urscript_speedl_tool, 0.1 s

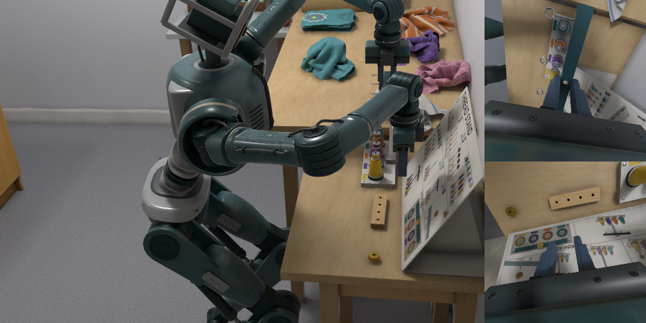R 302 857 1337, 0 100 0, 19 0 98, 29. L 314 773 1610, 0 100 1, 98 0 -20, 17. Base. Camera 1021, -5 52 86, 100 9 0

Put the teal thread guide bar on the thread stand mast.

speedl(in_tool([0.000, 0.000, 0.000, 0.00, 0.00, 0.00]), a=5) # right
rq_move(188) # right
speedl(in_tool([-0.016, 0.063, 0.051, 0.01, -0.13, -0.01]), a=5) # left
rq_move(233) # left
set_base([0.000, 0.000, 0.00])
